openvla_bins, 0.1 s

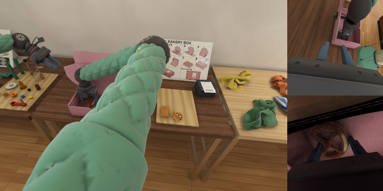R -346 41 1010, -4 73 68, 100 9 -4, 74. L -517 -177 927, 73 56 40, -9 66 -75, 35. Base. Camera 1528, 3 -73 -68

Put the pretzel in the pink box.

128 128 128 128 128 128 199 128 128 128 128 128 128 81 128 128 128
